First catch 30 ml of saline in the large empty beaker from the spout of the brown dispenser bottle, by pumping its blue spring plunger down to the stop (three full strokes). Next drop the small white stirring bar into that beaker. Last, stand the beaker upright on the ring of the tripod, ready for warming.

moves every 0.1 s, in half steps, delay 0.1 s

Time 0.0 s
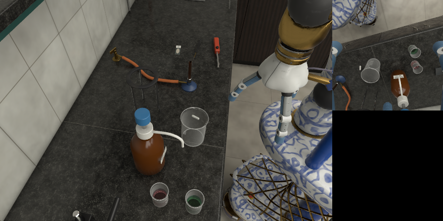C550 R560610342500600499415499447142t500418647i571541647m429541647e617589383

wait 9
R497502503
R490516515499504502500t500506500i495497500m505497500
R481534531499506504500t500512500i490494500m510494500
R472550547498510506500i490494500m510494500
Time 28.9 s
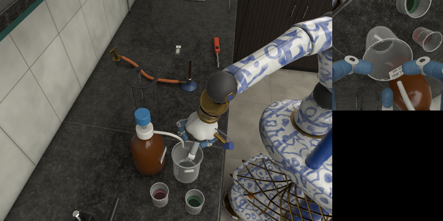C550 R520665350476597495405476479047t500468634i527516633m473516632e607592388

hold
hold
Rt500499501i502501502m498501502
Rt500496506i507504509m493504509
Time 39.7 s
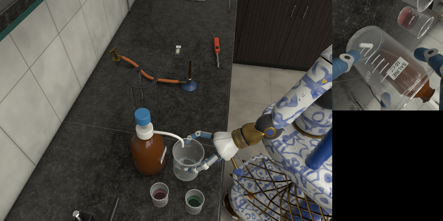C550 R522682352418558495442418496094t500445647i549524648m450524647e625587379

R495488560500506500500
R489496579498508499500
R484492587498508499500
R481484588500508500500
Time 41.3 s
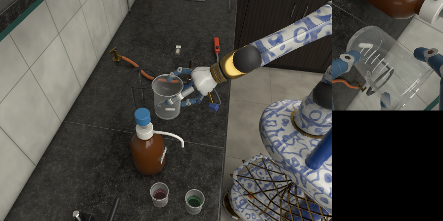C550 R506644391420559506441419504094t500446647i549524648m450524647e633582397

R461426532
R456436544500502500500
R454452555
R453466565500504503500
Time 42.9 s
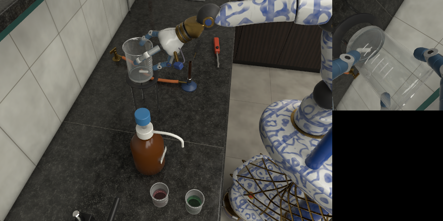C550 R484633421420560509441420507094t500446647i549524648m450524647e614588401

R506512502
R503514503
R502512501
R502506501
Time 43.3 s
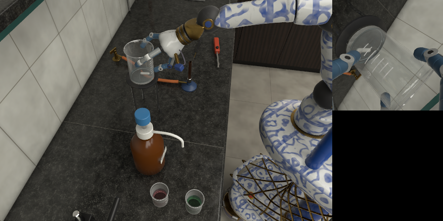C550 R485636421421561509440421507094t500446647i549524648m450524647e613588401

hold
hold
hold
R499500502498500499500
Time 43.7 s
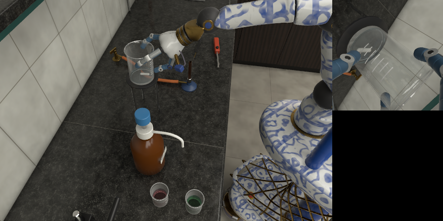C550 R485636421421561509440421507094t500446647i549524648m450524647e613588401

R499500502498500496500
hold
hold
R500500500
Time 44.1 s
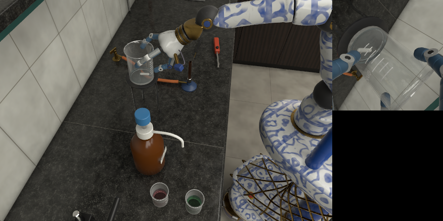C550 R485636421422562508438422508094t500446647i549524648m450524647e613588401

hold
hold
R500498500
R497496500
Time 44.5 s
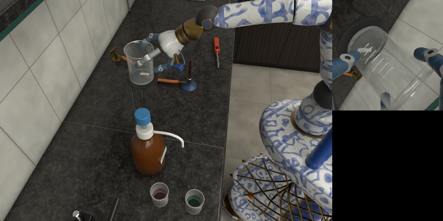C550 R485636421422562508438422508094t500446647i549524648m450524647e613588401

hold
R500498500
R502500501
hold
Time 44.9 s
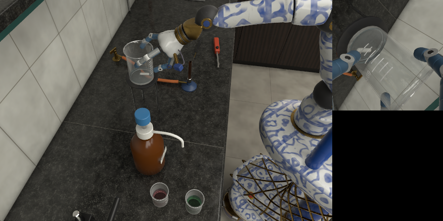C550 R484636421422562508438422508094t500446647i549524648m450524647e612588401

R500502500
hold
hold
R500500500
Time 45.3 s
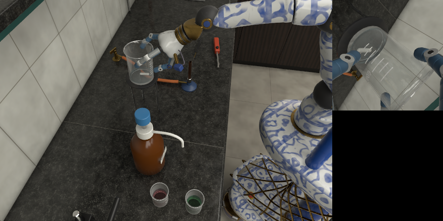C550 R484636421422562508438422508094t500446647i549524648m450524647e612588401

R500498500
R500492500
R500484500
R502486501
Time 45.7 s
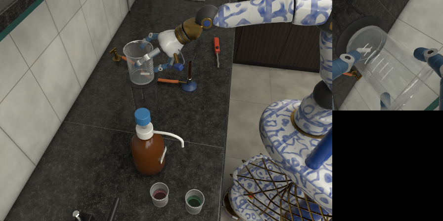C550 R484635421422562508438422508094t500446647i549524648m450524647e612588401

hold
hold
hold
R501502498
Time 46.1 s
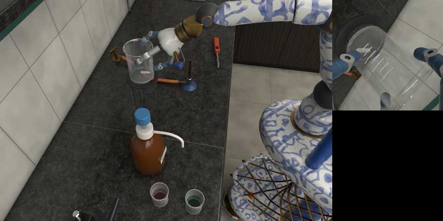C550 R484634421422562508438422508094t500446647i549524648m450524647e613588401

R501508498
R500508500
R502506501
hold
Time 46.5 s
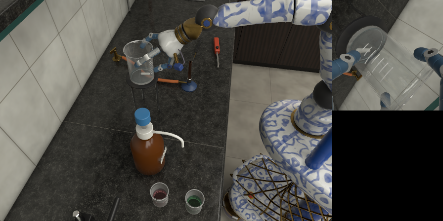C550 R484636421422562508438422508094t500446647i549524648m450524647e612588401

hold
R500500500
hold
Rt500498500
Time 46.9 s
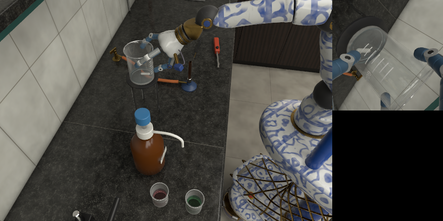C550 R484636421422562508438422508094t500446647i549524648m450524647e612588401

R500502500i492499500m508499500
hold
hold
Rm508498500
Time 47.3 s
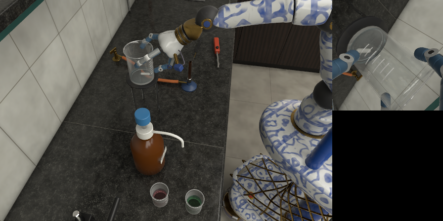C550 R484636421422562508438422508095t500444647i550525648m450525647e612588401

hold
hold
Rt500497500i502501500m498501500
hold
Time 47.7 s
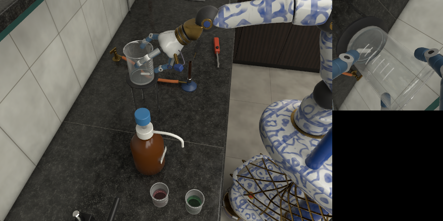C550 R484636421422562508438422508096t500444647i550525648m449525647e612588401

Rt500497500i503501500m498502500
R502500501t500497500i503501500m498502500
Rt500497500i502502500m498502500
R500500500t500497500i502502500m498502500
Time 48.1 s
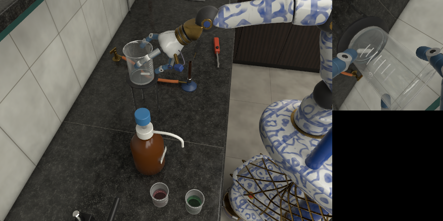C550 R485637422422562508438422508104t500440647i553526648m447527647e612588401

Rt500497500i502503500m498503500
Ri502503500
Rt500498500i502503500m498503500
Rt500498500i501503500m498503500
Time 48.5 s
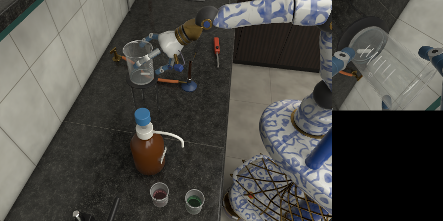C550 R484637421422562508438422508109t500437647i555529648m445530647e612588401

hold
Rm499502500
hold
Rt500501500
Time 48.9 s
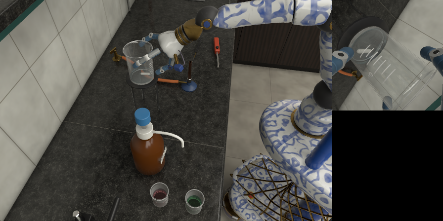C550 R484637421422562508438422508113t500436647i555531648m444532648e612588401

Ri500501499m499501499
hold
hold
Ri502501500m499501500
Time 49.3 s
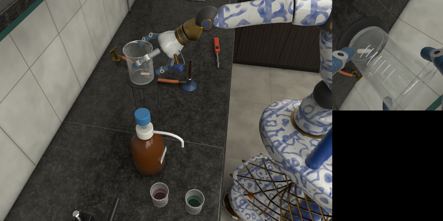C550 R484637421422562508438422508113t500436647i555532647m443533647e612588401

Ri502501500
hold
hold
hold
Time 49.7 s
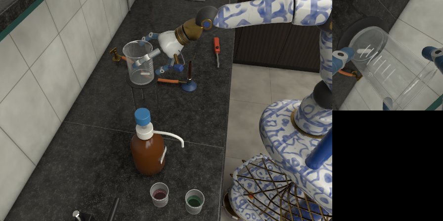C550 R484637421422562508438422508115t500436647i557533647m442534647e612588401

R510492498
R521482497
R538470496
R549460495
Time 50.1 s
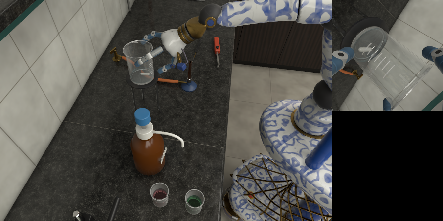C550 R489633421422562508439422508115t500436647i557533647m442534647e617586401

R558454495
R562450493
R559452493i501501500
R553456494
